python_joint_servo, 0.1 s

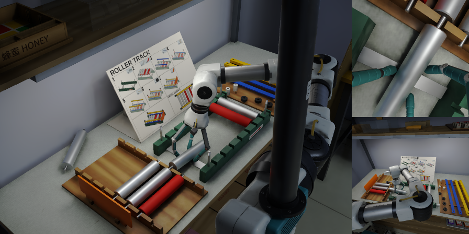R joints 107 77 -108 112 -90 73 -145, 476 -312 848, 14 12 -98, 99 -2 14, 56, tips 0 -35 200, 30 17 200, -30 17 200. Torso joints 280. Base. Camera -163 513 1815, 51 -61 -61, -77 -64 -1
arm.servo_j([1.868, 1.345, -1.884, 1.963, -1.563, 1.267, -2.525])
arm.gripper.move(0.056)
arm.move_thumb(0.000, -0.035, 0.200)
arm.move_index(0.030, 0.017, 0.200)
arm.move_middle(-0.030, 0.017, 0.200)
torso.move(0.280)
base.move(0.000, 0.000, 0.000)

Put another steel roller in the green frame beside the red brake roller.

arm.gripper.move(0.036)
arm.move_thumb(0.000, -0.018, 0.200)
arm.move_index(0.023, 0.013, 0.200)
arm.move_middle(-0.023, 0.014, 0.200)
